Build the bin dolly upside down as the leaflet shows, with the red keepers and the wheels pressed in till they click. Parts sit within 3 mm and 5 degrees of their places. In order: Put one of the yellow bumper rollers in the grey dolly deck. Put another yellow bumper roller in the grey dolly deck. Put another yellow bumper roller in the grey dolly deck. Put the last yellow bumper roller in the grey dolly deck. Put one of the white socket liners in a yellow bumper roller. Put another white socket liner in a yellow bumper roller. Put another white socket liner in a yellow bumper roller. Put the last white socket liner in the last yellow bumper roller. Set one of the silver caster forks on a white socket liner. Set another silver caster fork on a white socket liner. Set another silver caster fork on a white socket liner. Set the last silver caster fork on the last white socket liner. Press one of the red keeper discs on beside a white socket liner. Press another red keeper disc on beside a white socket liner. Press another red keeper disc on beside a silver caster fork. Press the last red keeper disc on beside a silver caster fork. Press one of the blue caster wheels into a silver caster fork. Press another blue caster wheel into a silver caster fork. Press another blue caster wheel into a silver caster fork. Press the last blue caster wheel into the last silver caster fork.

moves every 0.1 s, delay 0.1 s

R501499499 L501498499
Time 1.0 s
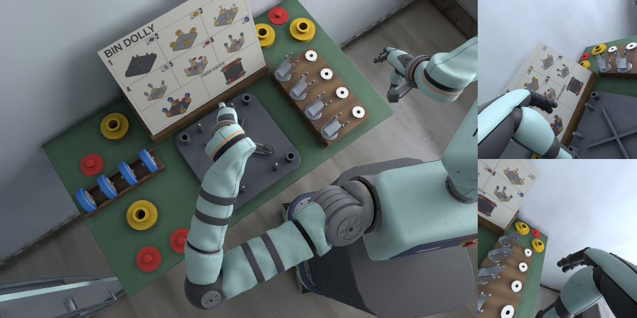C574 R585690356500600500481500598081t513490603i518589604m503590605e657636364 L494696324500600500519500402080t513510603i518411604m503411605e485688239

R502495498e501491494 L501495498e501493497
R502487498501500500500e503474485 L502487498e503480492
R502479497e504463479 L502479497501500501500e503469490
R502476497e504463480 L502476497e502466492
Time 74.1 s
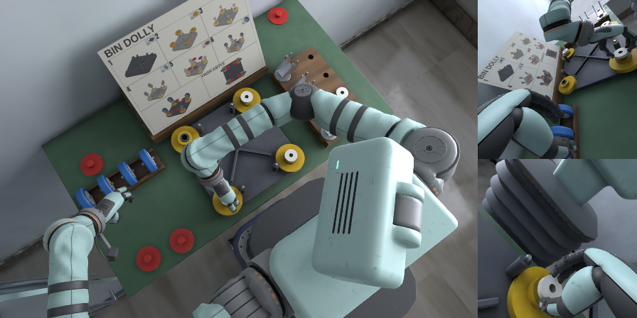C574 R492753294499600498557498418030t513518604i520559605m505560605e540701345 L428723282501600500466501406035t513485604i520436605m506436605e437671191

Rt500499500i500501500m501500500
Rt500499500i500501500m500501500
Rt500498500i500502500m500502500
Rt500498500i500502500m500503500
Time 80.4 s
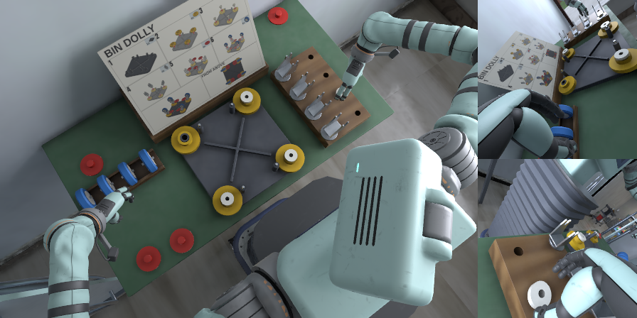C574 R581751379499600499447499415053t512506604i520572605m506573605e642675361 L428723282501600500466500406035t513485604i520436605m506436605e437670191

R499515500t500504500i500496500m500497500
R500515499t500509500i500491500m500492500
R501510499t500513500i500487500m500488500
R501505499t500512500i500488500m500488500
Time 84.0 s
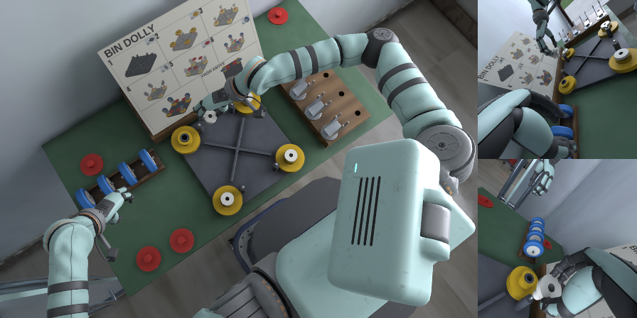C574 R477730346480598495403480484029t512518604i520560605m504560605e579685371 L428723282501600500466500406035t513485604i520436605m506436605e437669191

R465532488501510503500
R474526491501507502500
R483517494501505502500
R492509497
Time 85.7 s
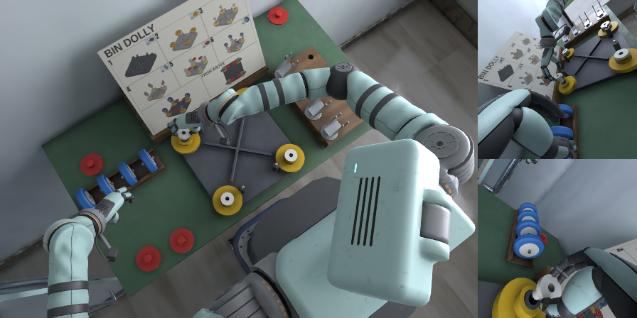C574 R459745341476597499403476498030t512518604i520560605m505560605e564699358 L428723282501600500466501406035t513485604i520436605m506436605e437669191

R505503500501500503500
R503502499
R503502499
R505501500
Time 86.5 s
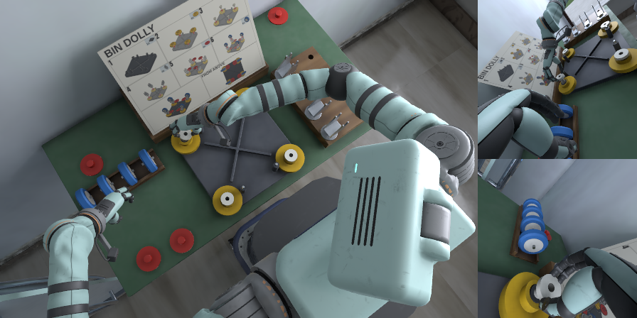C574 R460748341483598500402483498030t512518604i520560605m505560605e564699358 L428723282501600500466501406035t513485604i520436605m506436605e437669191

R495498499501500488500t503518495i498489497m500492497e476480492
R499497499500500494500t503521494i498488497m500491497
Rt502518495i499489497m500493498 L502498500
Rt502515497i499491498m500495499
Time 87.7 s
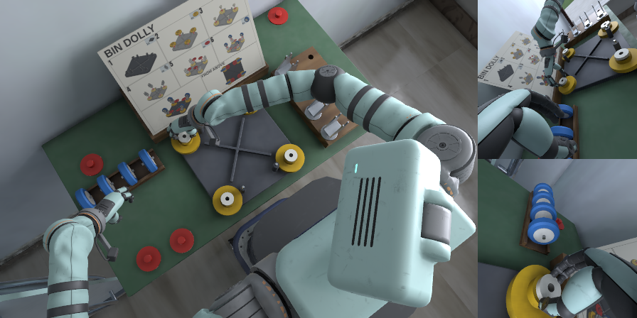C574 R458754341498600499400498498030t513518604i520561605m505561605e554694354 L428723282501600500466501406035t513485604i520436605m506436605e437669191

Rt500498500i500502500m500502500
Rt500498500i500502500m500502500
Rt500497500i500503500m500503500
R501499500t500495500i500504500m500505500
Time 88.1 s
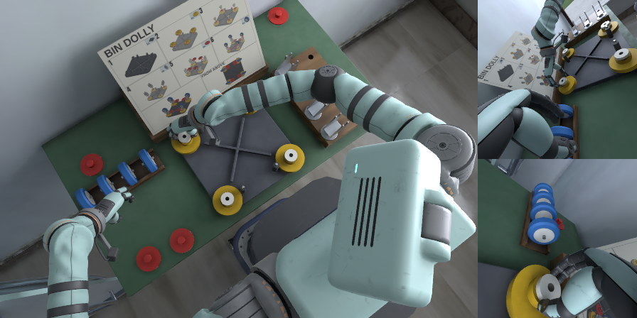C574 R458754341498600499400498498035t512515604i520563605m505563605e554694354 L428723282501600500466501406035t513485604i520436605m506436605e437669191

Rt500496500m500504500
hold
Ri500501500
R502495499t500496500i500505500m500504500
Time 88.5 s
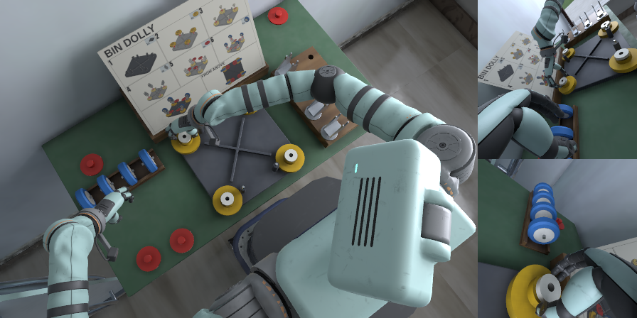C574 R458754341498600499400498498043t512511605i520566605m505567605e554694354 L428723282501600500466501406035t513485604i520436605m506436605e437669191

R502489499t500495500i500506500m500505500
R504479502500501500500m500505500
R509468506500503500500
R518465511500506500500m500501500
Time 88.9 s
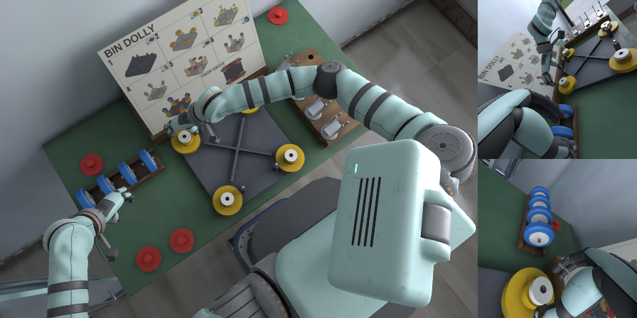C574 R459748342497600499400497499052t512507605i520572605m505572605e555692355 L428723282501600500466501406035t513485604i520436605m506436605e437669191

R528469519500509500500
R537478525500512499500
R542489528499514499500
R543496530499515499500
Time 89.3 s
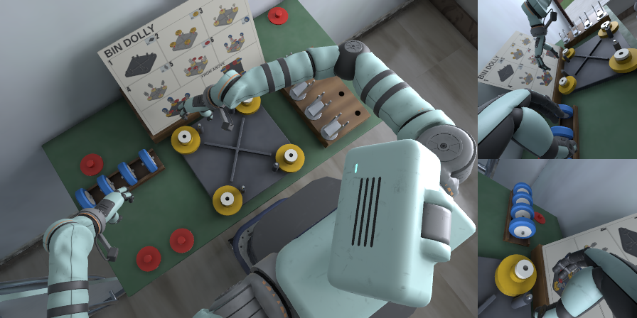C574 R472736351498600500401498515054t512506605i520572605m505573605e566686365 L428723282501600500466501406035t513485604i520436605m506436605e437669191

R543498530500516499500e538495514
R544499530500516499500e538495512
R544500530500515499500e538496509
R544500530500515499500
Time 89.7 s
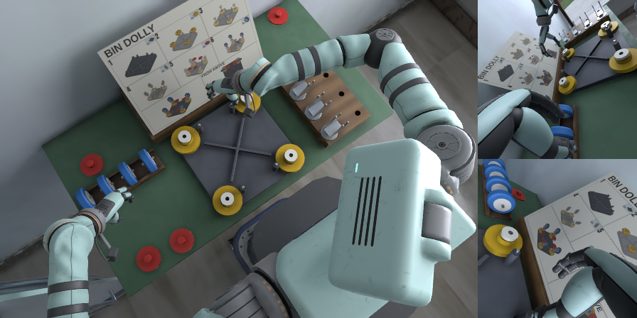C574 R491736364498600500407498538054t512506605i520572605m505573605e583684372 L428723282501600500466501406035t513485604i520436605m506436605e437670191

R544500530500516499500
R544500530500516499500
R543499530499515499500
R543499529499515499500
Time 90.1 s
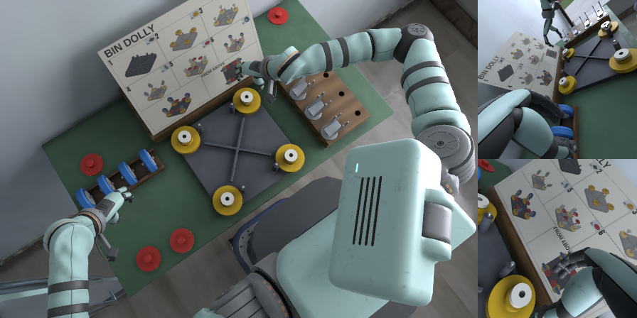C574 R509736378499600500419499558054t512506605i520572605m505573605e601683374 L428723282501600500466501406035t513485604i520436605m506436605e437670191

R543499529500515499500
R542499529500515499500
R540499527500514499500
R533499522500511499500
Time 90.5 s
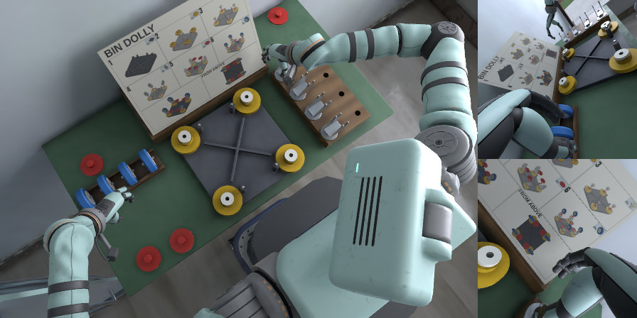C574 R528736391500600499434500575054t512506605i520572605m505573605e616679373 L428723282501600500466501406035t513485604i520436605m506436605e437670191

R522499515500508500500e512492498
R513499508500505500500
R505498503
hold
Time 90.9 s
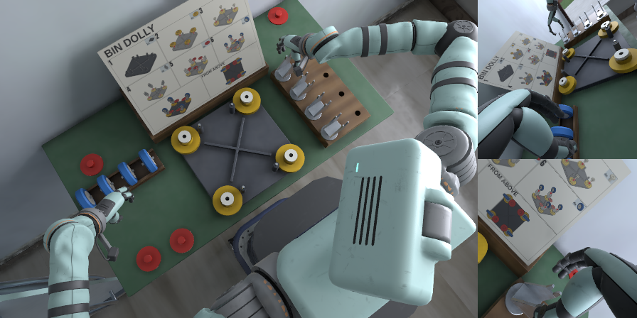C574 R536736397500600499443501582054t512506605i520572605m505573605e622676371 L428723282501600500466501406035t513485604i520436605m506436605e437670192

hold
hold
R501509499501500500500
R501519500
R501526500501500500500
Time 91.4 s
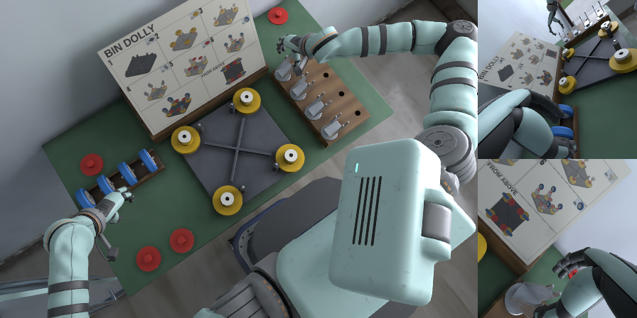C574 R536738397500600500443500582054t512506605i520572605m505573605e622677371 L428723282501600500466501406035t513485604i520436605m506436605e437670192

R500529499t501503500i500497500m500497500
R501524499t500508500i500491500m500492500
R501516499t500512500i500488500m500488500
R501507499t500511500i500488500m500488500
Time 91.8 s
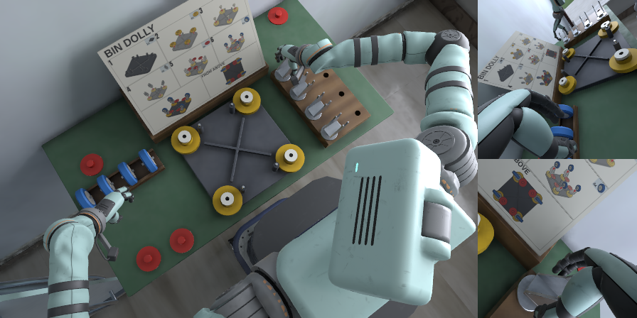C574 R536750397500600500443500582048t513509605i520569605m505570605e621684370 L428723282501600500466500406035t513485604i520436605m506436605e437670192

Rt500510500i500495500m500495500
Rt501500500i500499500m500499500
Rt501510498i499495499m500495498
Rt502520495i499490498m499489496
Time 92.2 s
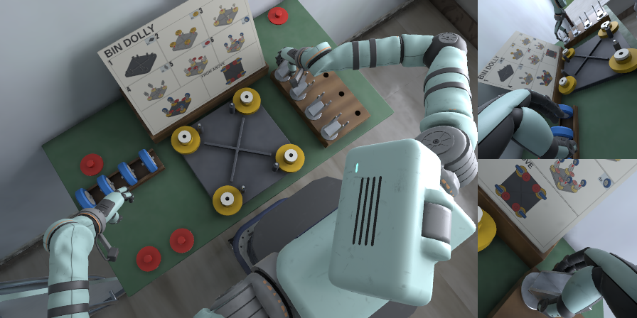C574 R536752397500600501443500582034t512515605i520562606m506562606e620685370 L428723282501600500466501406035t513485604i520436605m506436605e437670191

R501498500t502527492i498486497m499487495
R501493500
R501485499t502527491i498484496m500485495
R500474499
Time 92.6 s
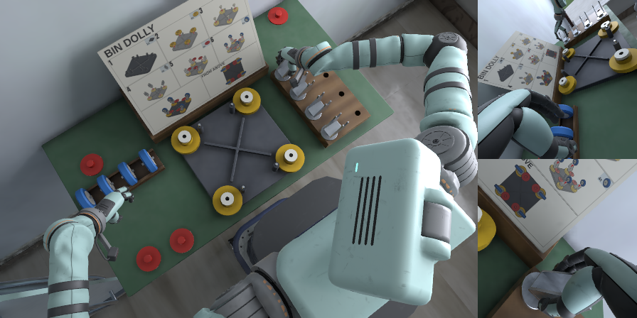C574 R536751397500600500443500582031t513517605i520561606m505561605e621685370 L428723282501600500466500406035t513485604i520436605m506436605e437670191

R500464499
R497465497
R492472493
R481483485
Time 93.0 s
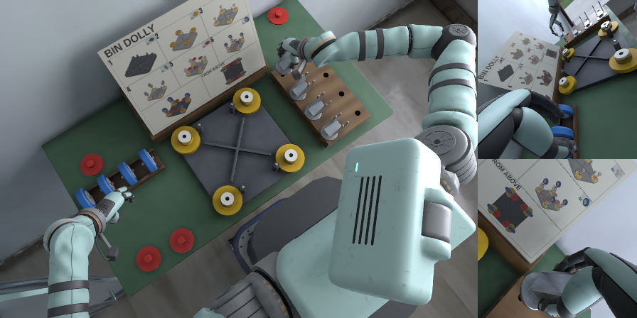C574 R535739397500600501443500582031t513517604i520560605m506560605e622678371 L428723282501600500466500406035t513485604i520436605m506436605e437670191

R471492478e473504506
R464496473e465507506
R461498470e460510505
R462500470e459510503
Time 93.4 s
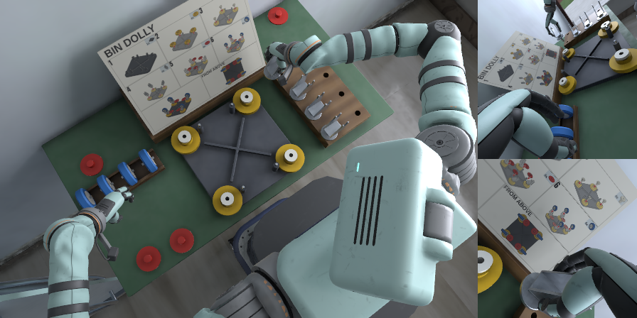C574 R523735388500600501443500582031t513517604i520560605m506560605e611679373 L428723282501600500466500406035t513485604i520436605m506436605e437669191

R466499473e462510500
R476500480e472508498
R486502487
R494500494
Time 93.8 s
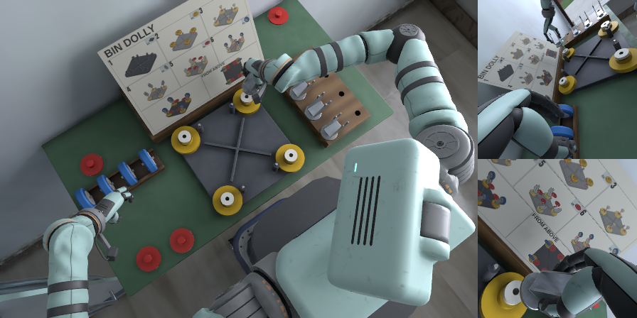C574 R508736377501600501443500582031t513517604i520560605m506560605e595683374 L428723282501600500466501406035t513485604i520436605m506436605e437669191

hold
hold
hold
R502500499501500501500
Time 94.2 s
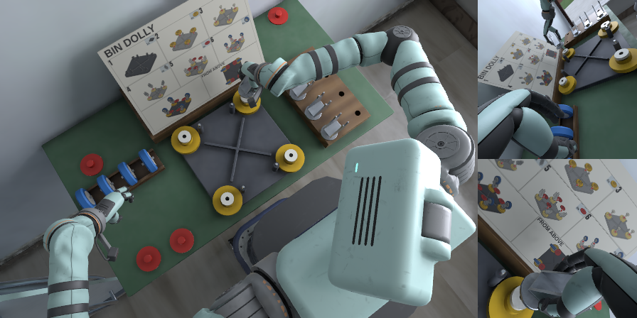C574 R507736375500600501443500582031t513517604i520560605m506560605e593684373 L428723282501600500466500406035t513485604i520436605m506436605e437669191

R502502498
R502502499
R502502500
R502503500
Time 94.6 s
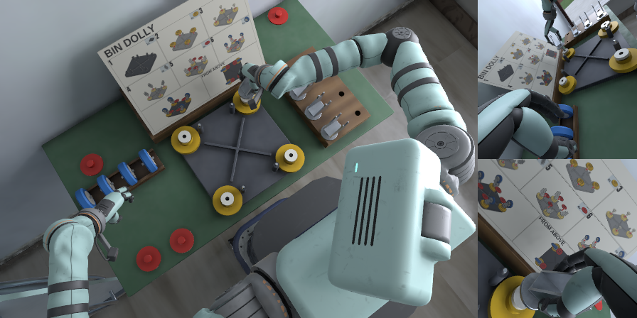C574 R507737375500600501443499582031t513517604i520560605m506560605e593685373 L428723282501600500466501406035t513485604i520436605m506436605e437670191

R502503499
R501501499
hold
hold
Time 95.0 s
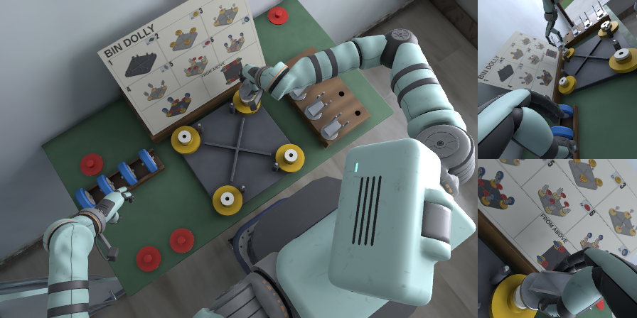C574 R507739375500600501443499582031t513517604i520560605m506560605e593686373 L428723282501600500466501406035t513485604i520436605m506436605e437670191

hold
R502507500
R502515500501500500500
R502515500
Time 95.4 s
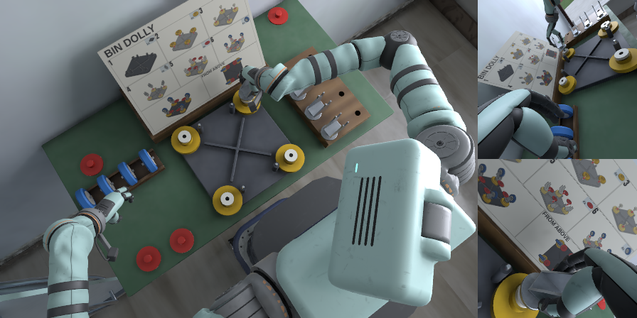C574 R507742375500600502443499582031t513517604i520560605m506560605e593687372 L428723282501600500466501406035t513485604i520436605m506436605e437669191

R501512499t501521495i499489498m499489497
R501506498t500507499i500496499m500496499
Rt500499500i500501500m500501500
Rt500499500i500501500
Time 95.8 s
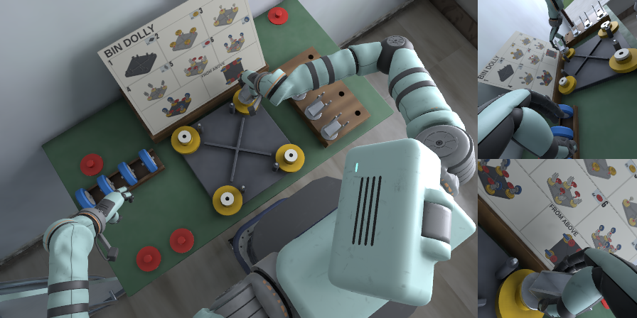C574 R507747375500600502443498582033t512516605i520561606m506561606e593691371 L428723282501600500466501406035t513485604i520436605m506436605e437669191

Rt500499500i500502500m500502500
R501499500t500498500i500502500m500502500
Rt501495500i500505500m500505500
Rt501494500i500506500m500506500
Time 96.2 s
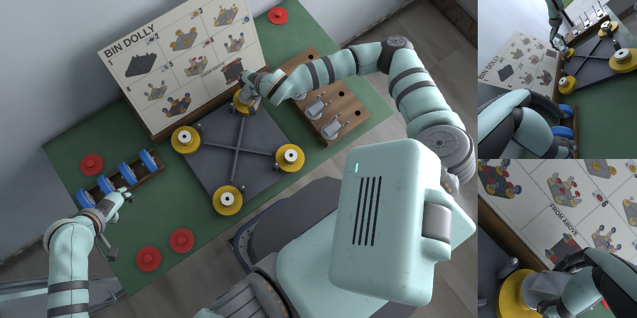C574 R507747375500600502443498582038t512513605i520563606m506564606e593691371 L428723282501600500466501406035t513485604i520436605m506436605e437670191

Rt500496500
Rt500499500
R502497500t500499500i500502500m499502500
R502492500t500497500i500503500m499503500
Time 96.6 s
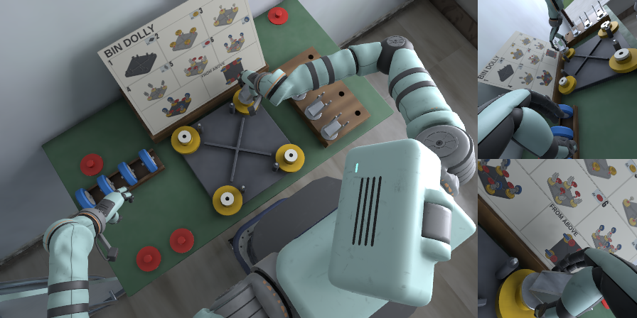C574 R507747375500600502443498582047t513509605i520569606m506569606e593691371 L428723282501600500466501406035t513485604i520436605m506436605e437670191

R501484500
R501472500t500498500
R502463500
R508464501e506477507
